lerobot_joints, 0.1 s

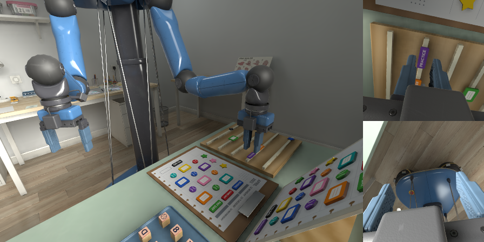R joints -24 19 94 0 -114 24, 500 -27 116, 0 0 -100, 0 -100 0, 94. L joints 43 19 84 0 -103 -88, 426 538 58, 0 0 -100, -70 -71 0, 24. Torso joints 653. Base. Camera 936 339 362, -93 -6 -37, -5 100 -5
{"right_j1.pos": -24.2, "right_j2.pos": 19.2, "right_j3.pos": 94.4, "right_j4.pos": 0.0, "right_j5.pos": -113.6, "right_j6.pos": 24.2, "right_grip.pos": 100, "left_j1.pos": 43.0, "left_j2.pos": 19.1, "left_j3.pos": 83.8, "left_j4.pos": 0.1, "left_j5.pos": -102.7, "left_j6.pos": -87.5, "left_grip.pos": 25, "t1.pos": 653.0, "forward.pos": 0.0, "left.pos": 0.0, "turn_left.pos": 0.0}

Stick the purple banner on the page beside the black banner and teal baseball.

{"right_j1.pos": -24.2, "right_j2.pos": 19.2, "right_j3.pos": 94.3, "right_j4.pos": 0.0, "right_j5.pos": -113.6, "right_j6.pos": 24.2, "right_grip.pos": 100, "left_j1.pos": 42.9, "left_j2.pos": 19.0, "left_j3.pos": 83.3, "left_j4.pos": 0.0, "left_j5.pos": -101.9, "left_j6.pos": -87.4, "left_grip.pos": 25, "t1.pos": 653.0, "forward.pos": 0.0, "left.pos": -0.1, "turn_left.pos": 0.0}
